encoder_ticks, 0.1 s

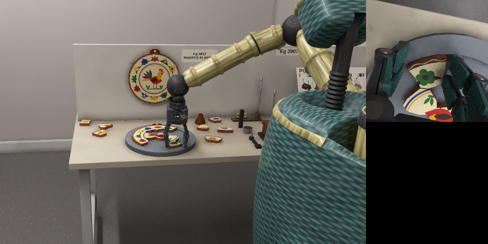R joints 122 20 49 100 -61 -60 -89, 736 -13 42, 0 0 -100, 50 87 0, 60. Torso joints 488. Base. Camera -505 822 711, 76 -53 -36, -56 -83 4
3435,2273,2609,3188,1352,1366,1040,60,488,0,0,2048

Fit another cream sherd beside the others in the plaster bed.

3456,2292,2592,3192,1359,1370,1119,60,487,0,0,2048
